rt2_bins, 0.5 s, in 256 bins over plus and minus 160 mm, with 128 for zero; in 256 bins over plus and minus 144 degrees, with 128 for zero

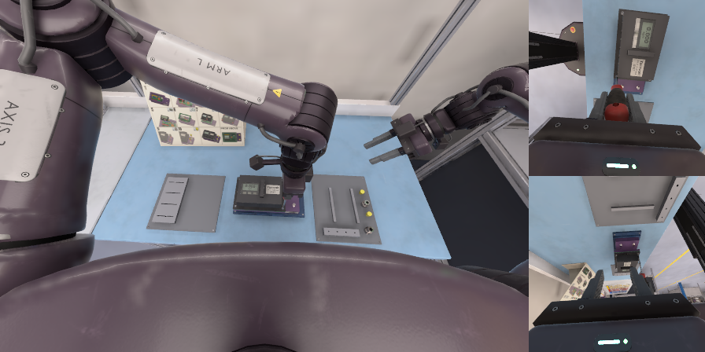R 447 -326 263, 0 67 -75, -100 0 1, 48. L 339 -71 231, 1 0 -100, 100 -5 0, 33. Base. Head 0 60. Camera 122 -4 692, 49 0 -87, 0 -100 0

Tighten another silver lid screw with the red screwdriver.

0 128 128 128 128 128 128 145 128 129 123 128 128 166 255 128 128 128 128 128
